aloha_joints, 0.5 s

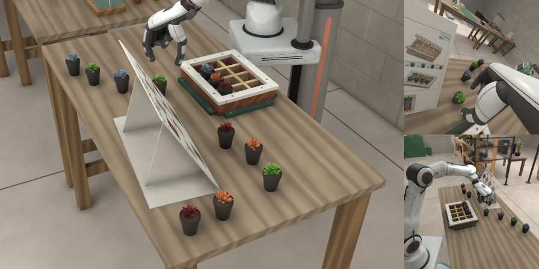R joints -58 23 87 -63 83 72, 496 448 142, -1 -1 -100, 91 -41 0, 42, tips 22 23 176, 21 110 178, 9 62 105, -14 57 94, -30 56 83. Torso joints 457. Base. Camera 580 1884 914, -11 -79 -60, -99 13 1
[-1.006, 0.399, 1.520, -1.102, 1.443, 1.260, 0.31, 0.022, 0.023, 0.176, 0.021, 0.110, 0.178, 0.009, 0.062, 0.105, -0.014, 0.057, 0.094, -0.030, 0.056, 0.083, 0.457, 0.000, 0.000, 0.000]

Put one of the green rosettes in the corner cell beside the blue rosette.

[-0.975, 0.448, 1.536, -1.099, 1.350, 1.325, 0.31, 0.021, 0.023, 0.176, 0.021, 0.110, 0.178, 0.009, 0.062, 0.105, -0.014, 0.057, 0.094, -0.030, 0.055, 0.084, 0.457, 0.000, 0.000, 0.000]
